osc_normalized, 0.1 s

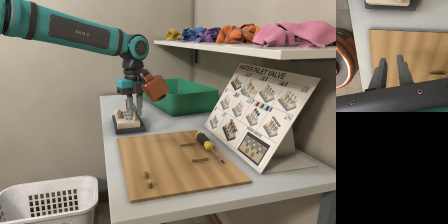R 722 120 116, 0 1 -100, 100 -6 0, 20. Camera 322 -680 376, 54 80 -28, 83 -56 -1

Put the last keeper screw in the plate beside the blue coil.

[-0.059, -0.158, -0.020, -0.001, -0.001, 0.157, 0.63]
